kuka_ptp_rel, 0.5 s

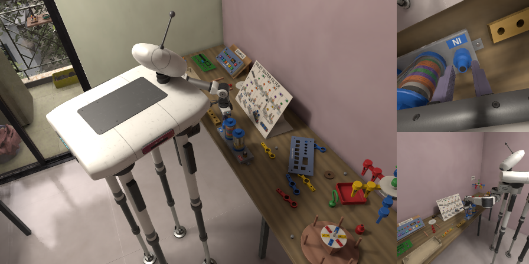R joints -82 103 101 133 89 73 156, 578 104 95, 1 1 -100, 45 89 1, 28. Torso joints 668. Base. Camera -323 -890 1334, 41 58 -70, 76 -65 -10

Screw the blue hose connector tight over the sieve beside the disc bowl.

PTP_REL {A1 -0.02, A2 0.15, A3 0.11, A4 -0.03, A5 -0.16, A6 -0.30, A7 -62.92}
